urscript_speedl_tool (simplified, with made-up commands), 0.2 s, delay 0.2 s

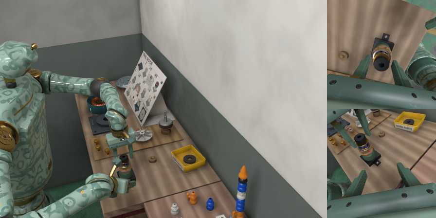R -192 869 957, 24 60 77, 95 0 -30, 74. L -202 858 1091, 2 100 1, -93 2 -37, 50. Camera 973, -2 50 86, 100 4 0

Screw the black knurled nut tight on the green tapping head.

right: speedl(in_tool([0.000, 0.000, 0.000, 0.00, 0.00, 0.00]), a=5)
right: rq_move(84)
left: speedl(in_tool([-0.002, 0.000, 0.000, -0.01, -0.01, 0.08]), a=5)
left: rq_move(232)
